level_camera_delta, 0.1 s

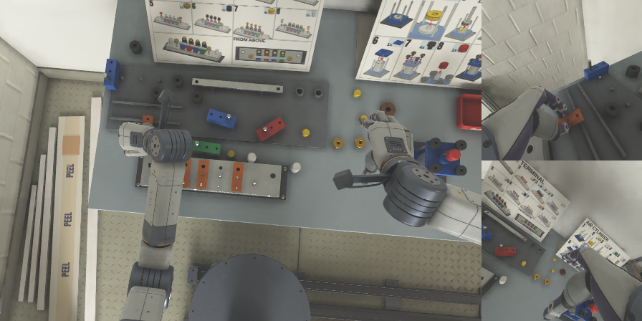R 262 814 150, 0 100 0, 8 0 100, 96, tips 15 -12 123, 21 106 124, 4 106 125, -13 107 122, -28 104 102. L -231 1031 240, 3 96 29, 100 -1 -6, 10, tips 14 -33 125, 24 -55 126, 6 -60 126, -10 -42 57, -22 -41 52. Camera 1078, 1 99 16, 100 -1 0

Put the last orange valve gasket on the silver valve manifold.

Rt500500500i500500500m500500500r500500500l500500500 L509469494499517506490t501492498i499503499m500504499r500501501l500500500
